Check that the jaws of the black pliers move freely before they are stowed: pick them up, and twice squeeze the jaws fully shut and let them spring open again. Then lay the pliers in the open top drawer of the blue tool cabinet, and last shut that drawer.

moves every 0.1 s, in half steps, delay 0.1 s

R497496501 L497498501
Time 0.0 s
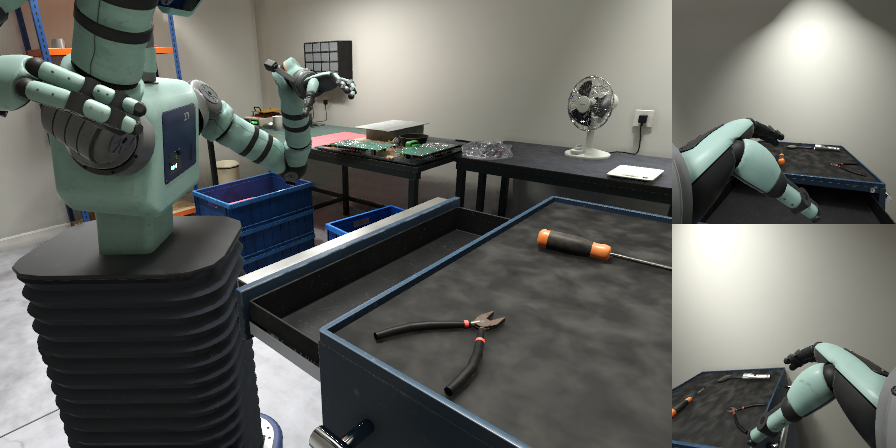C521 R454513344578549539553479418081t513490603i518589604m503590605e448458388 L495523476503552414412541522080t513510603i518411604m503411605e465572559

Rm500499500
Ri498500500m500484499
Ri496500500m500463488
Ri496500500m501453468
Ri497500500m502465463
Rm501485473
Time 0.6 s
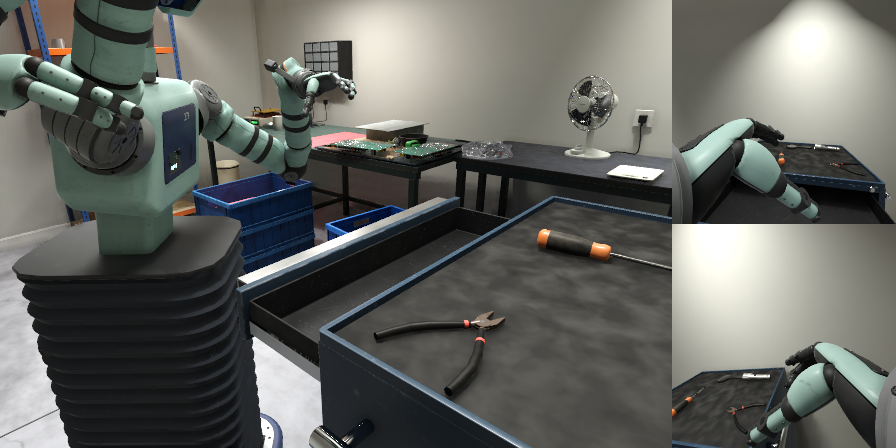C521 R454513344578549539553479418062t513490603i514589604m504540577e448459388 L494523476503552414412541522080t513510603i518411604m503411605e465572559

hold
Rm500499494
hold
R503504499497500501500t500506501i500495501
R512514496496500502500t500509500i500490498
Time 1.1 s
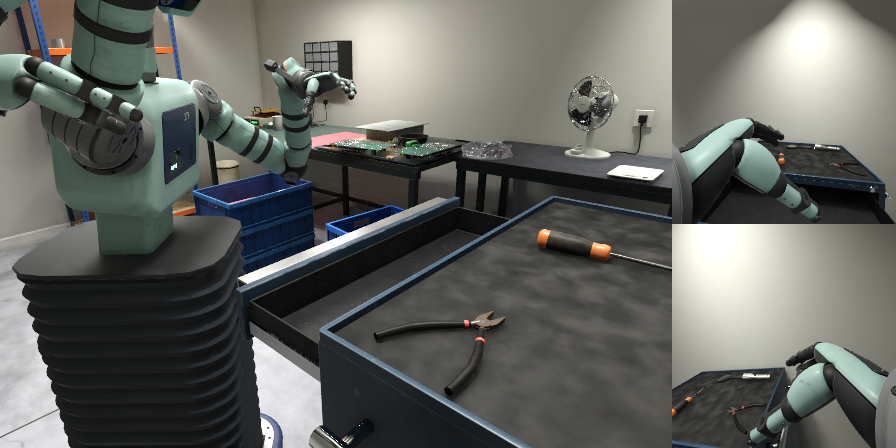C521 R455513344578550538553479418058t513491604i513587604m505536563e449459387 L494523476503552414412541522080t513510603i518411604m503411605e465572559

R531528491492498505500t500512495i500487493
R552544485485496509500t500513488i500487486
R567552487481496512500t500511487i500490489
R575552492477496514500t500511491i500490494
R581548498474494515500t500504499i500501500
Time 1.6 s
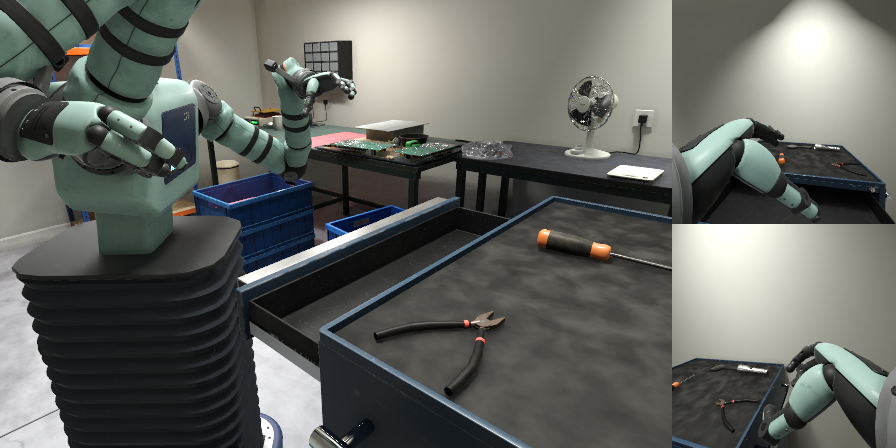C521 R470526340571562533559473424029t513510592i513567592m505536563e466473389 L495523476503552414412541522080t513510603i518411604m503411605e465572559

R583544507473494516500t500506499i501494498m500500498
R584542512472494515500t500503499i500497500m500500499e586612577
R585540515471494517500t500505498i500495499e572626585 Le499502497
R586538518471494517500t501513496i502489496m500500498e556634591
R585538522472494515500t500501500i500499500m500500501e536630590
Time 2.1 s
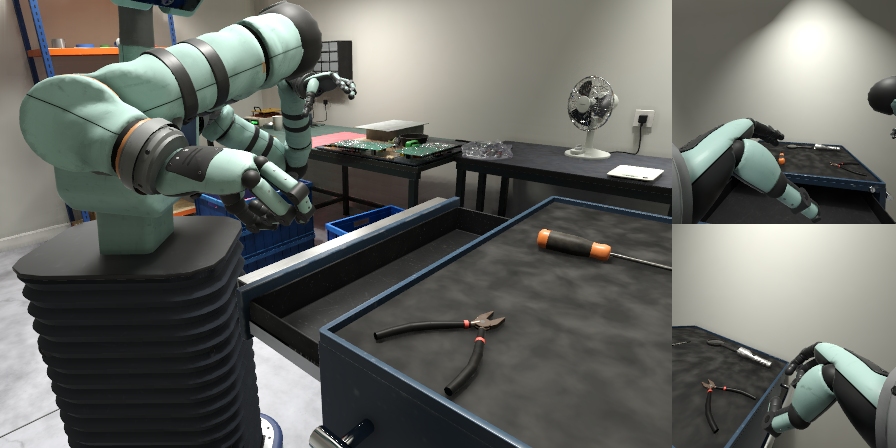C521 R491538342559579520568466435020t513517591i514562591m505536562e483496404 L495523476503552414412541522080t513510603i518411604m503411605e466572559

R586538525472494515500t501503499i501495499m500500499e516614588 L497496501
R586536525471494517500t500495501i499505502m500500502e501592583
R585536527471494517500
R583536525472494515500e487558567
R581540524472494515500e487522555
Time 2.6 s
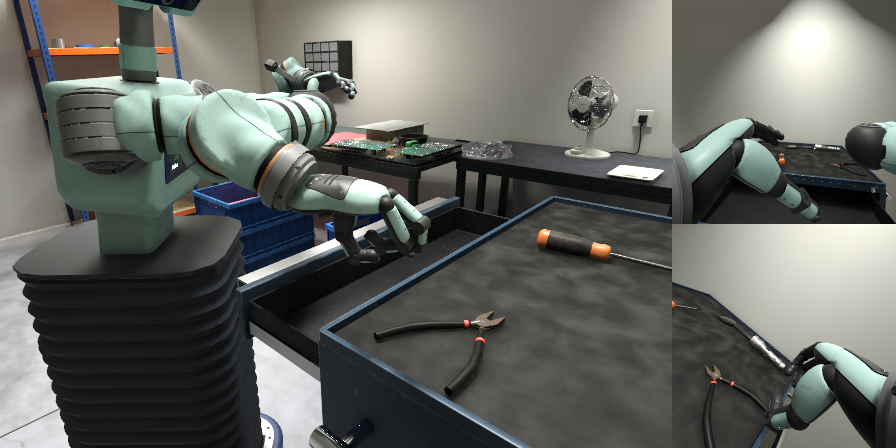C521 R515550347543590500578463450018t514518590i514561591m505536563e487524425 L495523476503552414412541522080t513510603i518411604m503411605e465572559

R578542522472494515500e488492546
R562534517477496511500e490482531
R540522511484498507500e494482517
R520510505491498504500e497488508
R506502501
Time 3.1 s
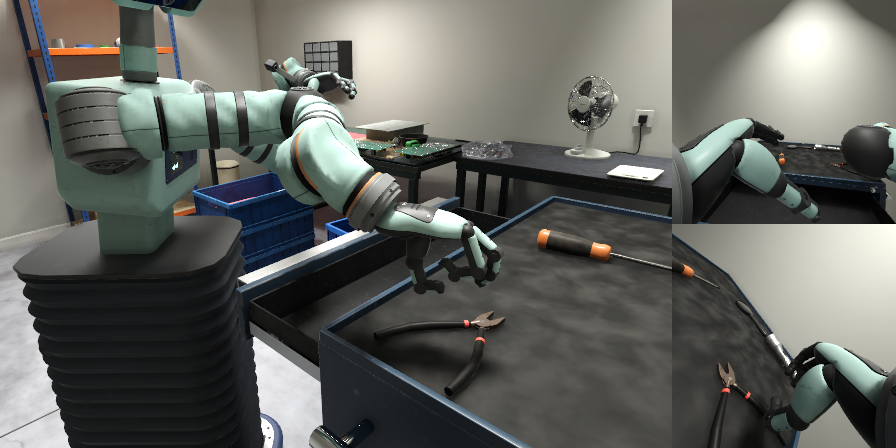C521 R531560351532593484584464461019t513517590i514562591m505536563e485523436 L495523476503551414412541522080t513510603i518411604m503411605e466572559

hold
hold
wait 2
R496494500
hold
R496494500
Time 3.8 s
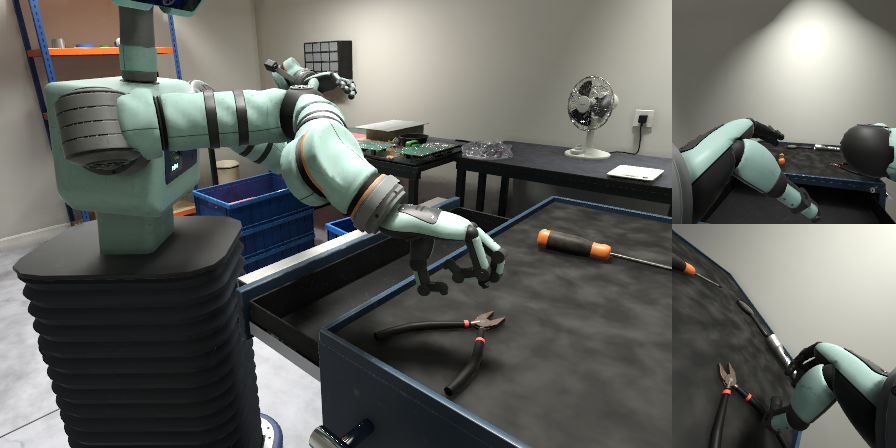C521 R531560351532593483584463461019t513517590i514562591m505536563e484523436 L495523476503551414412541522080t513510603i518411604m503411605e466572559

hold
hold
R502502497504500505500e503490492
R506510494505500510500e505476480
R511516493510500518500e506464475
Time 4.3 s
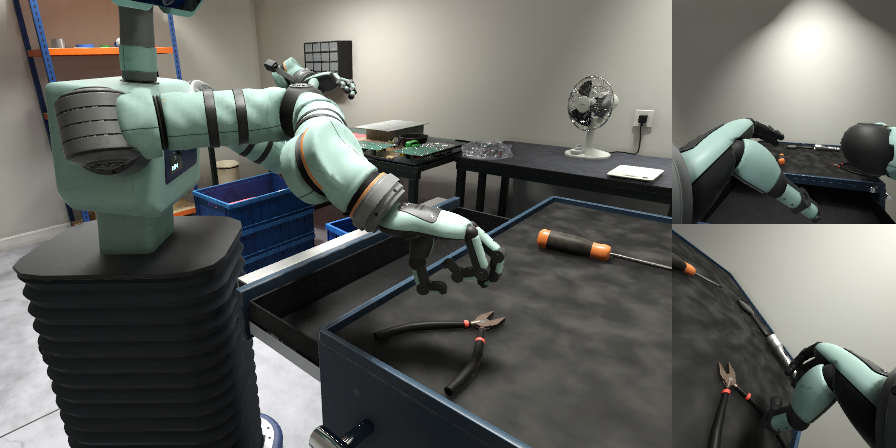C521 R532560351531594484585465460019t513517590i514562591m505536563e485522435 L495523476503551414412541522080t513510603i518411604m503411605e465572559

R512520491513500525500e508466465
R512520491514500527500
R511524493514500527500
R509534494511500523500
R506540494510502518500
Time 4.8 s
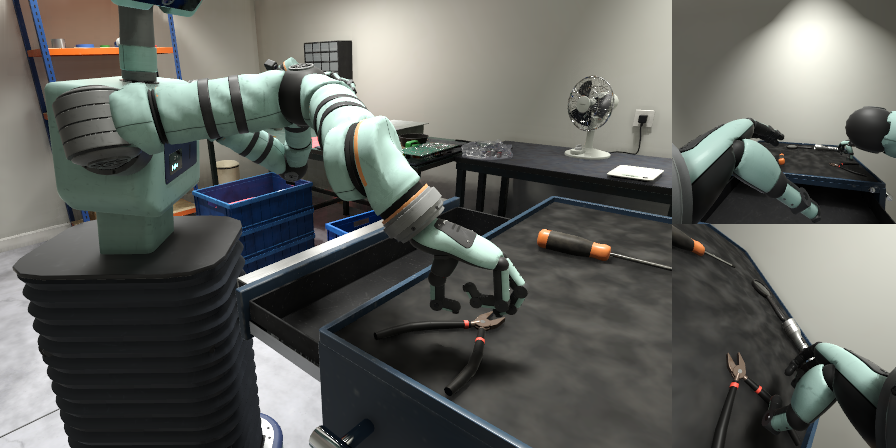C521 R535568349507600497590493458019t513517590i514562591m505536563e487516425 L495523476503551414412541522080t513510603i518411604m503411605e465572559

R504538498505500510500
R501532498
R497520501
R497510501
R497504501
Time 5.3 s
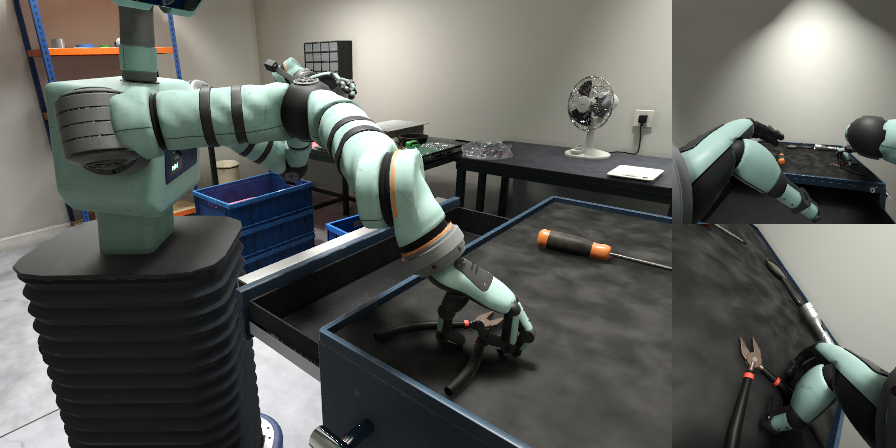C521 R536578348500600500591500458019t513517590i514562591m505536563e488520422 L495523476503552414412541522080t513510603i518411604m503411605e465572559

hold
Rt500499500
Ri500500501
Rt500502500i500498501
R497502501t501504500i501496501
hold
Rt500504501i500496501
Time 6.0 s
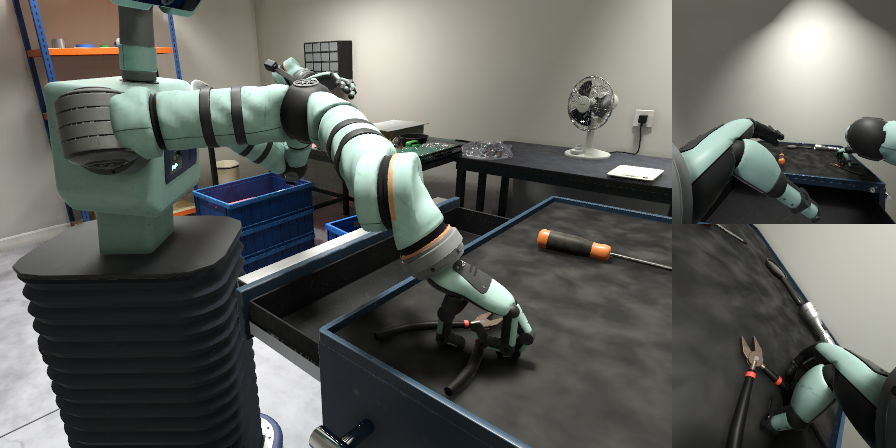C521 R536578348500600500591500458016t514519590i514560591m505536563e488520422 L494523476503551414412541522080t513510603i518411604m503411605e465572559

Ri500496501
Rt500502500i500496501
Rt501502500i501496501
Rt501503500i501495501
hold
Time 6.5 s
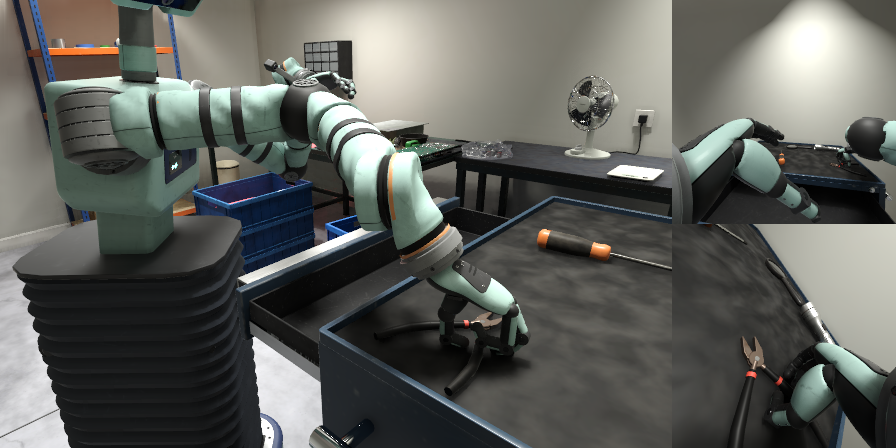C521 R536578348500600500591500458010t514523590i515555591m505536563e488520422 L494523476503551414412541522080t513510603i518411604m503411605e465572559

Rt500503500i500496500
Rt500503500i500496500 Lt500503499i500496498m500498499
Rt500503500i500496500 Lt500510495i500489494m500493496
R498502499t500503500i500496501 Lt498515491i500484490m500487492
Rt500503500i500496501 Lt500516488i500483488m500486491
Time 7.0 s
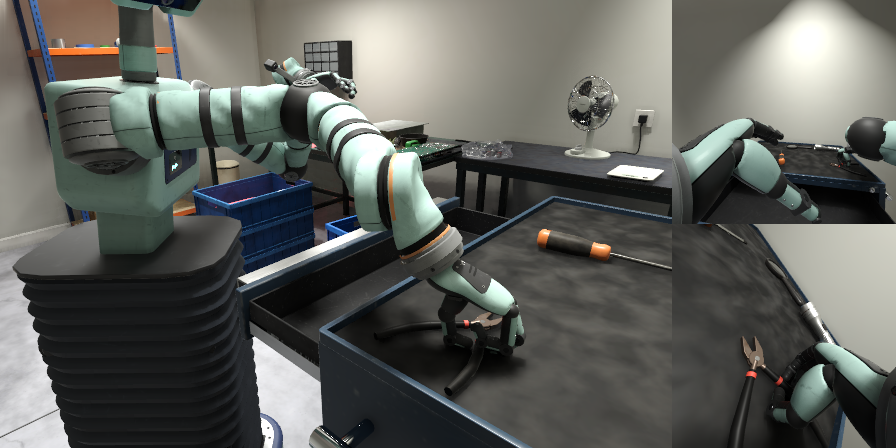C521 R536578348500600500591500458003t514527590i515549591m505536563e488520422 L494523476503551414412542522080t513517601i518406602m503406603e465572559

Rt500501501i500501501 Lt500512490i500487490m500486490
Rt500500499i500499499m500500499 Li500492492
Rm500500498
Rt500501499i500497499m500500497 Li500498498m500498498
Rt501504499i501495499
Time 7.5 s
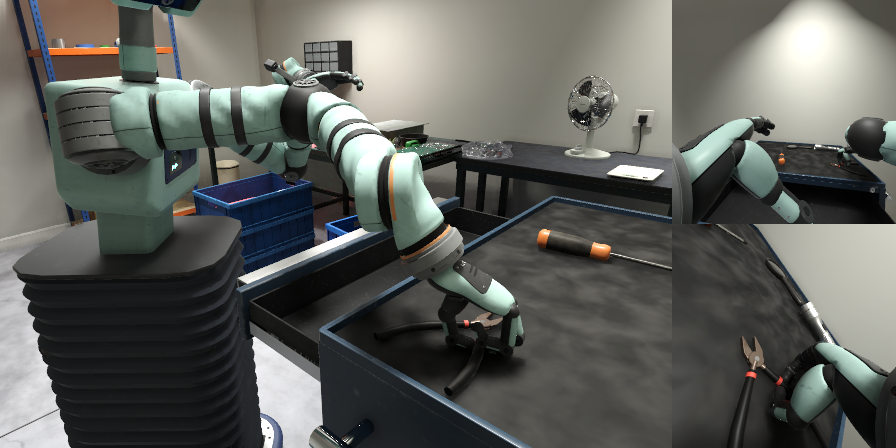C521 R536578348500600500591500458002t514527590i516548590m505536561e488521422 L495523476503551414412541522080t512531589i518390590m503390592e465572559

Rt502512495i502490495m500500497
Rt502517491i503485491
Rt502517491m500500497
Ri503485491
Rm500500497
hold
L500496500
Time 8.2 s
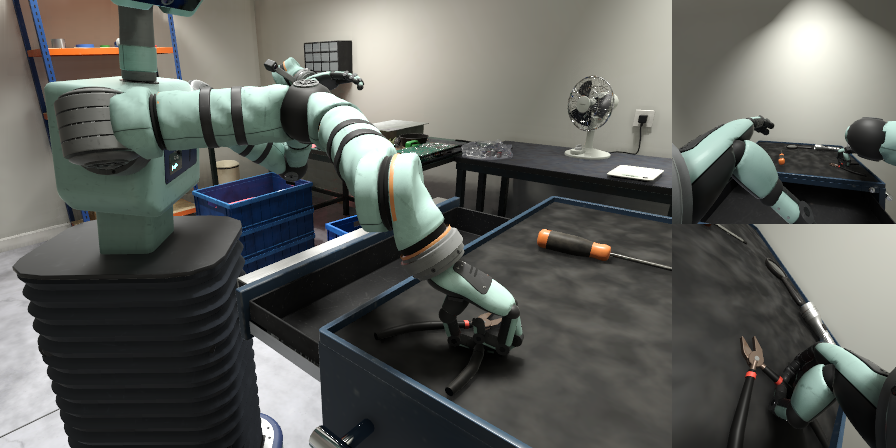C521 R536578348500600500591500458000t515530589i516546590m505536556e488521422 L494523476503551414412542522080t512531589i518390590m503390591e465572559

R497498501i503485490m500501498 L509492494499500494500
R497494501 L522486488498498487500
R497480501 L535480482498496477500
R498462503 L543478480496494469500
R499440513502500501500e496460507 L542482481495494466500
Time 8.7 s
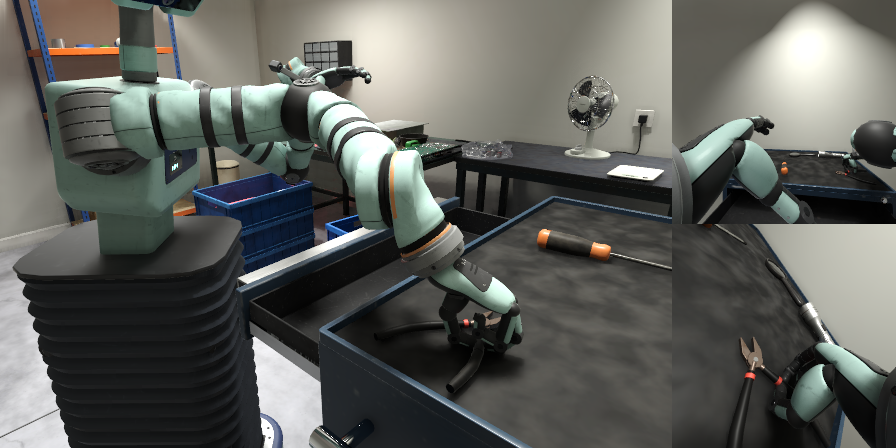C521 R536575348500600500591500458000t515530590i516546591m505537553e488518423 L501520473511549414417553520080t512531589i518390590m503389591e467574552

R501422529505498503500 L538488484494494464500
R507416546515494507500 L532494487494494464500
R510420560524492510500 L526498488494494464500
R511428573529490513500 L525502487493494463500
R513438581531488514500 L523506489493494463500
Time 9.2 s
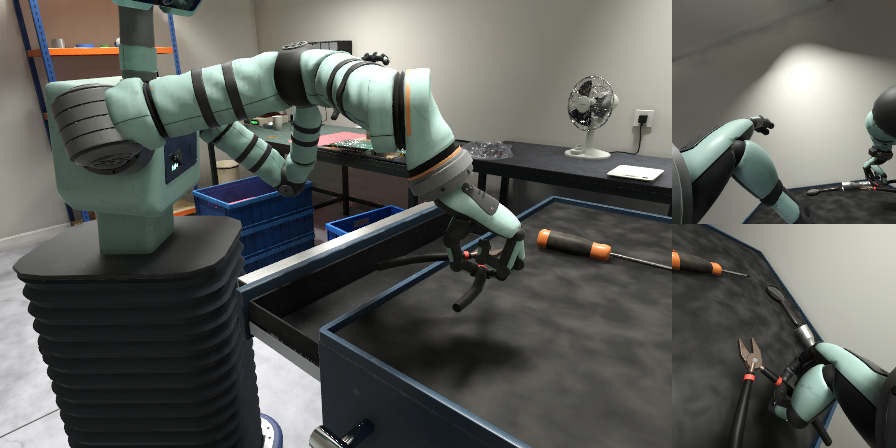C521 R538556360494599513592510463000t514530590i516546591m505537553e485503426 L512518468531538413440579513080t512531589i518390590m503389591e463582543

R515446587533488516500e489458495 L521508489494494464500
R516454592533488516500 L518508490494494464500
R515458594533488516500 L515510491494494464500
R517462595533488516500 L515512491494494464500
R517466595531488514500 L515512488494494464500
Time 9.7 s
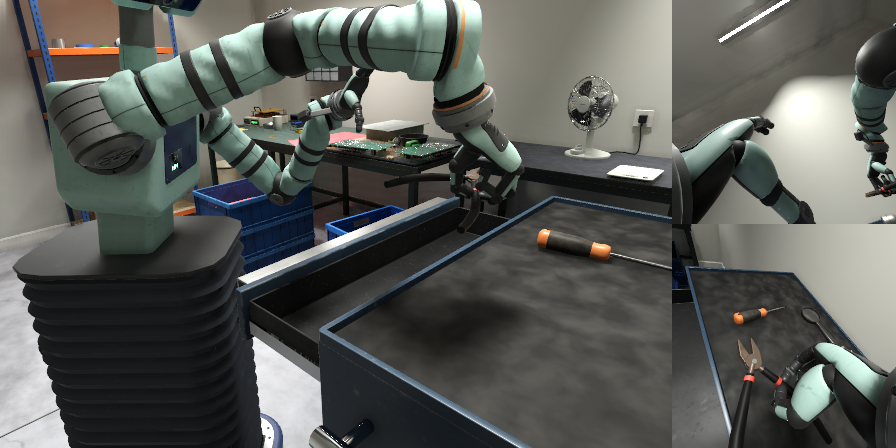C521 R542543386478589540592532479000t514530590i516546591m505537553e482495426 L519520465546519413471595506080t512531589i518390590m503389591e459585545

R515470597531488514500e498492492 L515512488494494464500
R516470599532488513500e502496489 L515512488494494464500
R514470598530488512500e506504490 L515512488494496464500
R514472598529490513500e508512491 L515510488494496464500
R514472598529490513500e508518491 L516510486494494464500
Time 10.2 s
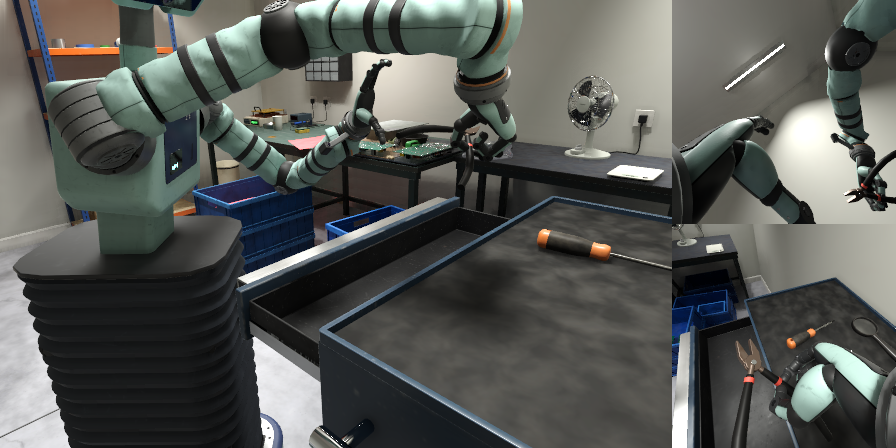C521 R547535413462571559588547501000t514530590i516546591m505537553e482494426 L524524462554497416506600500080t512531589i518390590m503389591e465577553

R514468596529490513500e508520486 L519508481494494464500
R514466596528490512500e514530485 L519506477496496465500
R511464592527492510500 L520504475495496466500
R511468585523494509500 L521502473494496468500
R506470563517494506500 L519496477496496476500
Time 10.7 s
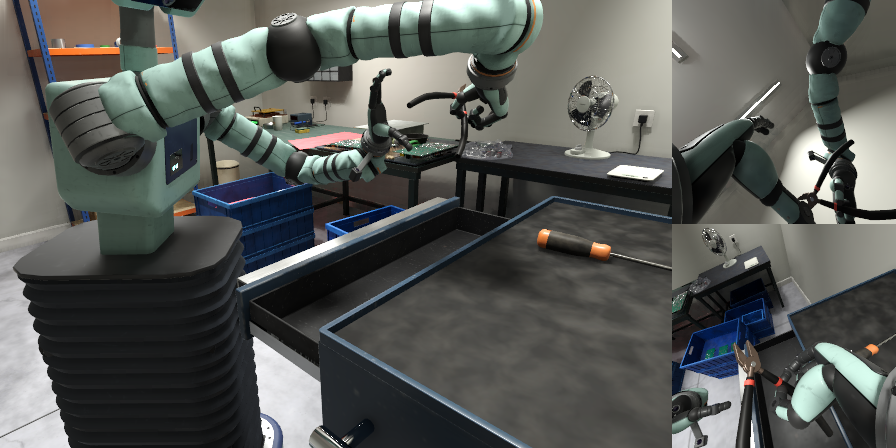C521 R551527437450552569582554519000t513530589i516546591m505537553e483498424 L530526457554476419536593496080t512531589i518390590m503389591e471572547

R499480539511496505500e512530472 L511496483500498486500
R496488518508500503500 L503494492
R493496507
L497496501
hold
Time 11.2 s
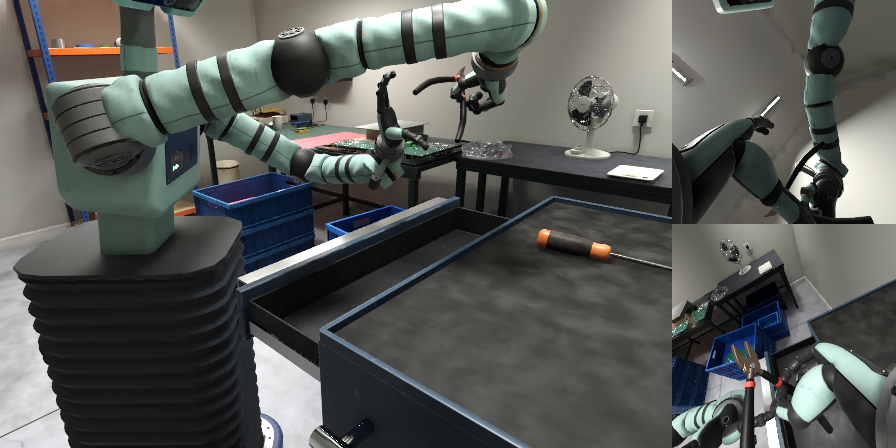C521 R553523447446544571579555526000t513530589i516546591m505537553e485503420 L533525453551468420548588495080t512531589i518390590m503389591e475569541

Rt505515491
hold
R491498499 L496494500
R488500500
hold
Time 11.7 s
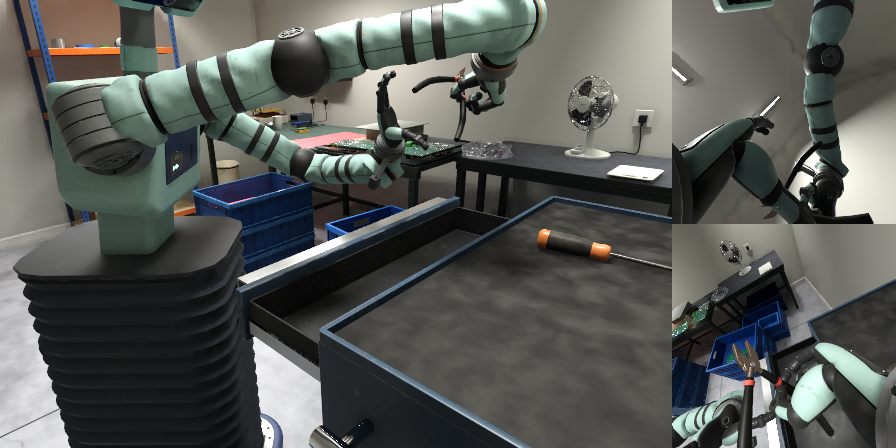C521 R553523447446544572579555526000t514530589i516546591m505537553e485502422 L533525453551468420548588495080t512531589i518390590m503389591e475569541

L496496502
hold
hold
L505496484501496494500
L516494467504490486500
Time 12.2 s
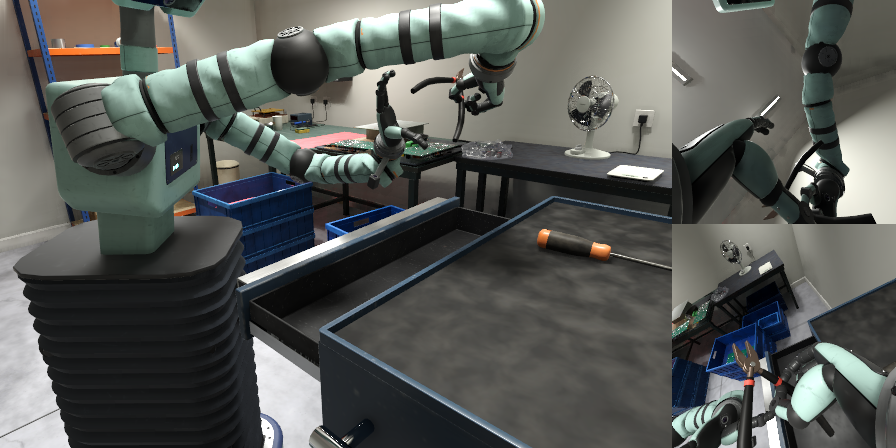C521 R552523447446544572579555526000t514530589i516546591m505537553e485502422 L533525453551468421548587496080t512531589i518390590m503389591e476568540

R494496499 L529490450506486483500
L538486439509486482500
L534484441507490488500
L527484453
L516486470
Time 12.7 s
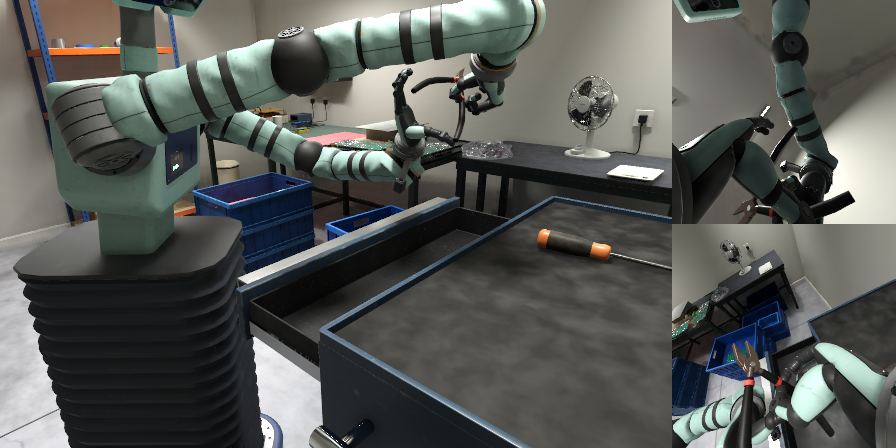C521 R553523447446544572579555526000t514530589i516546591m505537553e485502422 L542523440554464424560580505080t512531589i518390590m503389591e481560526

L507488485
L500492496
hold
hold
hold
